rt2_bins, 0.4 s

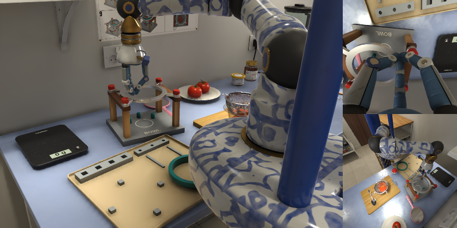R 550 38 182, -1 0 -100, 62 79 -1, 0, tips 0 -7 146, 6 3 146, -5 3 147. Base. Camera -231 557 526, 69 -60 -42, -65 -76 1

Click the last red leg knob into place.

0 133 147 116 128 128 122 255 128 121 131 136 133 134 120 133 134 128 128 128
